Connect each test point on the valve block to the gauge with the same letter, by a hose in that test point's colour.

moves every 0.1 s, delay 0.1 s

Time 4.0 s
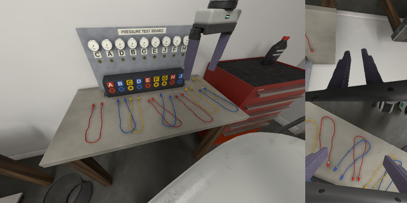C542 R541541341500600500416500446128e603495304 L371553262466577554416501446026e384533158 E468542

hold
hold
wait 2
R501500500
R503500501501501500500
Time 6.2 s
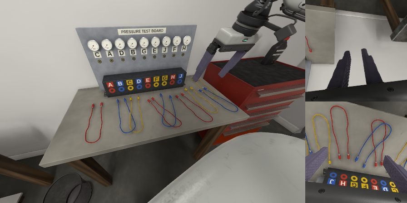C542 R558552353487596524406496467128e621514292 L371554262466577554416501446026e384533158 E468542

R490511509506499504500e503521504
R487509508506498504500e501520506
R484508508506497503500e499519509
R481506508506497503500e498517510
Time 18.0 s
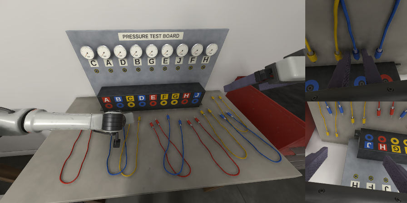C542 R584553334495577564400500492128e637533244 L455617346483576562404500473026e396547286 E496542

L500501500499500500474
hold
hold
L499501500
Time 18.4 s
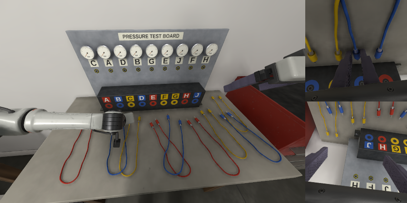C542 R584553334495577564400500492128e637533244 L455617346483577562404500473015e396546286 E496542

hold
hold
L500496497500501500500
L500489493500502500500
L499476493500505500500
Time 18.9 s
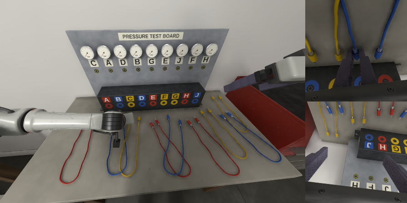C542 R584553334495577564400500492128e637533244 L455616345483577562404500474014e396546286 E496542

L497468496500509500500
L491472511500511500500
L487482524500510500500
L491493525500506499500
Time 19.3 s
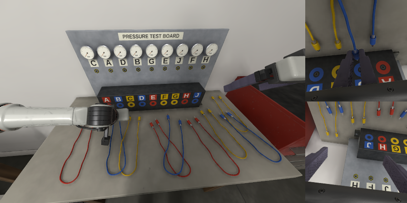C542 R584553334495577564400500492128e637533245 L453605345490577563401500485014e389539282 E496542

L496500517
L499502508
hold
L500500500
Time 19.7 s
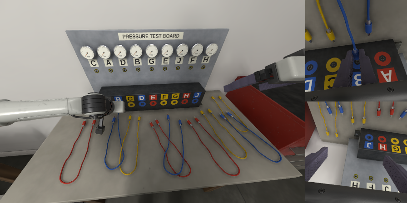C542 R584553334495577564400500492128e637533244 L451604353494577564400501491014e387538280 E496542

hold
L500500501
L500500503
L500500506500501501500
L499500508
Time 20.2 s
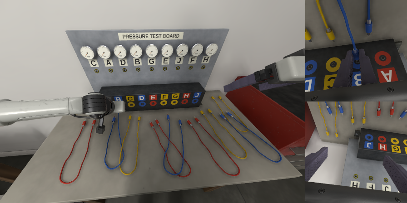C542 R584553334495577564400500492128e637533244 L451604353494577564400501491014e387538280 E496542

L499500508
L500500508
L499500509
L499500510501500500500
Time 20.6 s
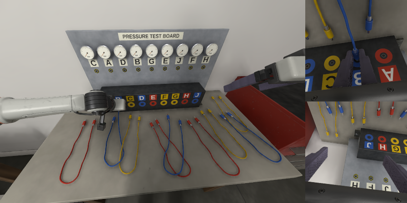C542 R584553334495577564400500492128e637533244 L450604357494577564400500491014e388538281 E496542

L499499512
L499499515
L499499514
L499499514
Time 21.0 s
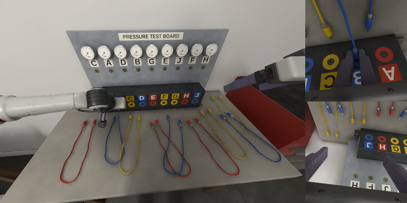C542 R584553334495577564400500492128e637533245 L450604359494578563400499491014e389538282 E496542

hold
hold
L499499516
L498499518
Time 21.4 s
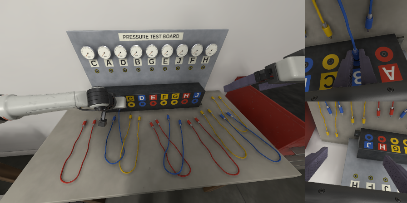C542 R584553334495577564400500492128e637533245 L450604359494578562400499491014e390538283 E496542

L498499521
L498499521
L498498519
hold
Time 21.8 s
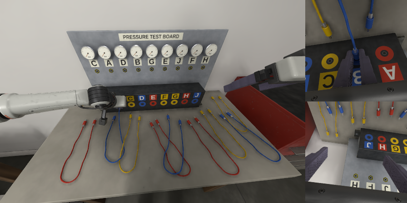C542 R584553334495577564400500492128e637533245 L450604361494579561400499491014e390538284 E496542

hold
L499499513
L499499508
L500499503
L500499500
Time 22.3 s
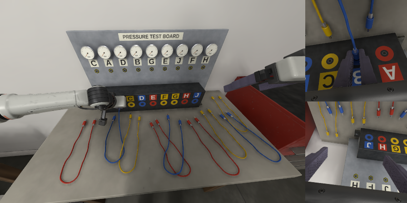C542 R584553334495577564400500492128e637533245 L450604360494578562400499491014e390538282 E496542

L501499499
hold
hold
L501499499501500500512
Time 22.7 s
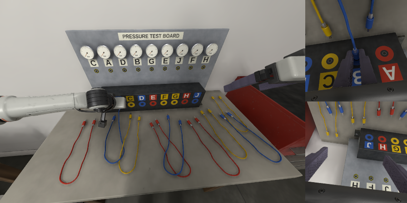C542 R584553334495577564400500492128e637533244 L450604359494577564400500491014e389538281 E496542

hold
hold
L500499499
hold
L499500500500500500500
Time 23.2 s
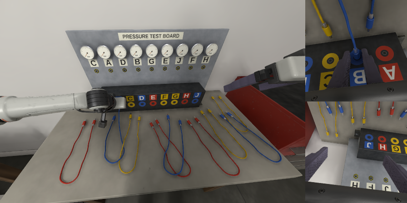C542 R584553334495577564400500492128e637533245 L450604359494576564400500491026e389538282 E496542

L500498498
L500494495
L499488488500501500500
L497481479
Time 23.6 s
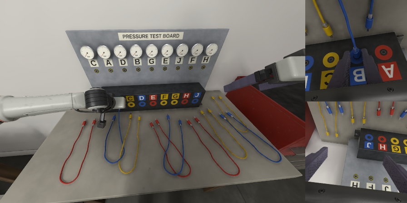C542 R584553334495577564400500492128e637533244 L450602358494576564400500491026e389538281 E496542

L490485474500504500500
L481500474500507500500
L479510480499507500500
L485510488499505500500
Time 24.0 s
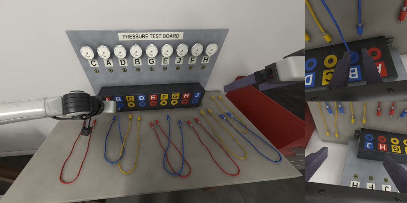C542 R584553334495577564400500492128e637533244 L445599347499576565400500499026e380536272 E496542

L492506494
L497503497500501500500
hold
hold
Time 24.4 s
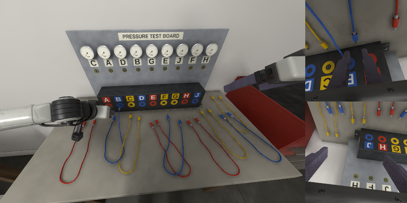C542 R584553334495577564400500492128e637533244 L442601344501577564400500502026e375537266 E496542

hold
hold
L500505501
L499511501500501500500
L499519501
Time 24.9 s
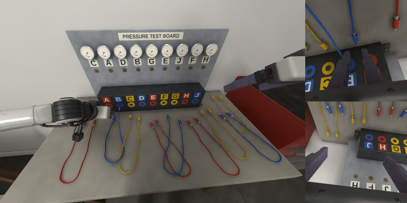C542 R584553334495577564400500492128e637533244 L442602345501577564400500502026e375537266 E496542

L499525502500501500500e503507503
L500524505
L501520507
L501516507
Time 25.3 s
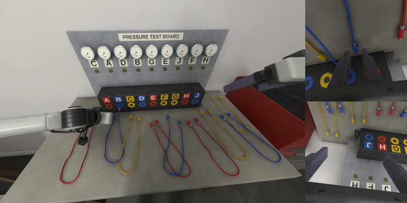C542 R584554334495577564400500492128e637533244 L441612346502577564400500504026e376541267 E496542

L500512506
L500508504
L500505502
hold
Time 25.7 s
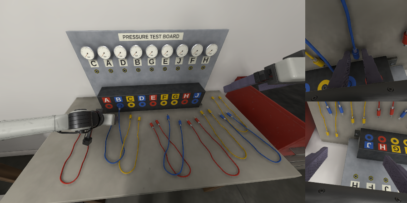C542 R584554334495577564400500492128e637533244 L441617349502577564400500504026e378543269 E496542

hold
L500501500500500500474
hold
hold
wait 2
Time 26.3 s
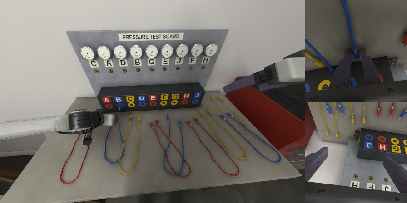C542 R584554334495577564400500492128e637533244 L442617349502576564400500504015e378544269 E496542

hold
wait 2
L499494499
L499486497
L500471494500499500500
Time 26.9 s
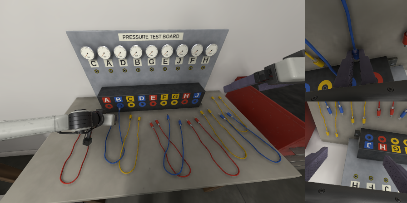C542 R584554334495577564400500492128e637533244 L441617348502577564400500504014e378543269 E496542

L501460492500498500500
L504452493499498500500
L510450495499498500500
L519452500500497500500
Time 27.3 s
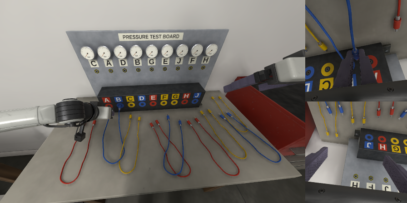C542 R584553334495577564400500492128e637533244 L442600345501577564400500502014e376537267 E496542

L528456505500497500500e521476524
L534461510500497500500e529474529
L538464513500497500500e533478530
L539466516501497500500
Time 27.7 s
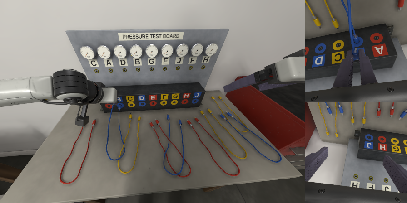C542 R584553334495577564400500492128e637533244 L453581347498577564400500497014e384526276 E496542

L539468519501498500500
L538471523500498500500
L536473527500498500500
L529479533501498500500
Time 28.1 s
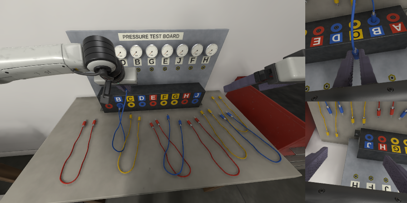C542 R584553334495577564400500493128e637533244 L470567355495577563400500493014e402518288 E496542

L520485538
L510492541
L503498539501500499500
L498502531
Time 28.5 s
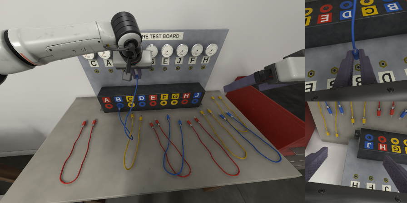C542 R584553334495577564400500493128e637533244 L479560371494577563400499491014e417516294 E496542

L497502520
L498501510
hold
hold
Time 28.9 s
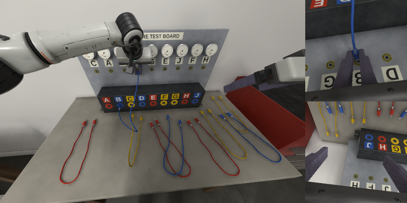C542 R584553334495577564400500492128e637533244 L479560380495577564400500491014e421517296 E496542

hold
L499501503499500500500
L499501505498500500500
L499500507497499500500
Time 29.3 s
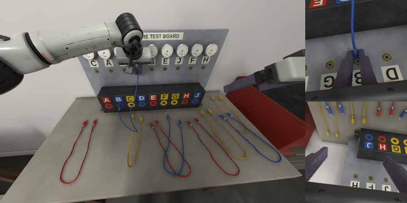C542 R584553334495577564400500492128e637533244 L479560381494577563400500491014e421517296 E496542

L499500509
L499500509499500500500
L499500509
L498500512
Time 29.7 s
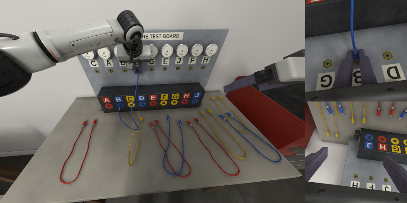C542 R584553334495577564400500492128e637533244 L478561384494579561400500491014e424517297 E496542

L498500515
L498500516
L497500519
L497500520
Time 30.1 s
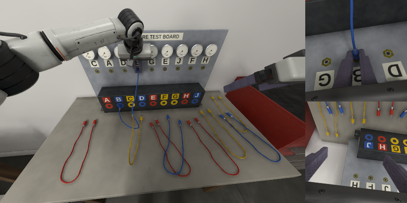C542 R584553334495577564400500492128e637533245 L478560387494581558400499491014e428518298 E496542

L497500520
hold
hold
L498500514
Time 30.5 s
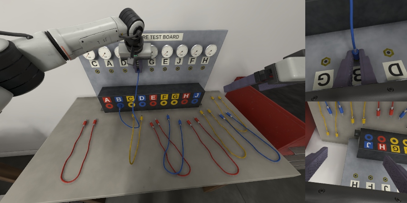C542 R584553335495576564400500492128e637534246 L478561389494582557400499491014e430518299 E496542

L498500508
L499500504
L499500500
L499500500
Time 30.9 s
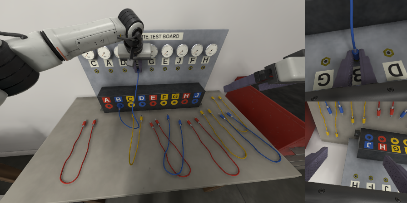C542 R584553334495577564400500492128e637533244 L478561387494580559400499491014e427518298 E496542

hold
L500500500
hold
L500500499500500500512
hold
L499500499
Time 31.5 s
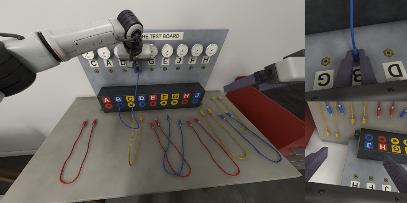C542 R584553334495577564400500492128e637533244 L478561387495579560400500491014e426518297 E496542

hold
hold
L500500500
L500499500
L501496495501500500500
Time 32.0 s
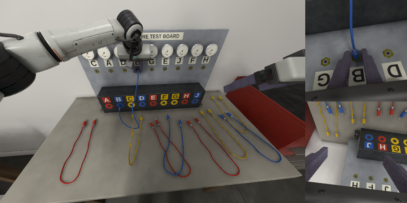C542 R584553334495577564400500492128e637533244 L478561387494579560400500491026e426518297 E496542

L501492489
L500486478502500500500
L498482468503500500500
L487489461
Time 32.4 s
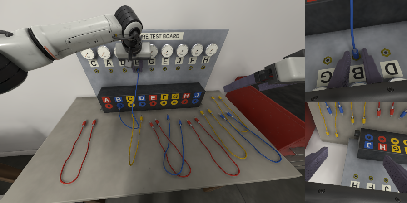C542 R584553334495577564400500492128e637533244 L478557382494578562400500491026e422516296 E496542

L477499459501499500500
L469509461
L466515464
L464520467
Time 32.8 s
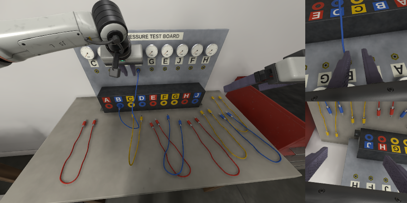C542 R584553334495577564400500492128e637533244 L470555365494576565400500490026e406514289 E496542

L463523469
L462526472499499500500
L462529476
L463532480499499501500
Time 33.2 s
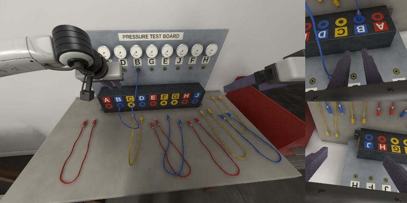C542 R584553334495577564400500492128e637533244 L454565351494576565401501490026e389519279 E496542

L464534484499498501500
L464535487
L463536488499499500500
L463536488499499500500
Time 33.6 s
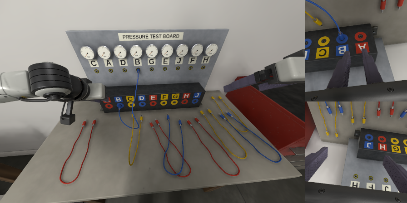C542 R584553334495577564400500492128e637533244 L438579344492576564401500488026e376528266 E496542

L464536489
L467533490500499500500
L471529491
L479521493500499500500
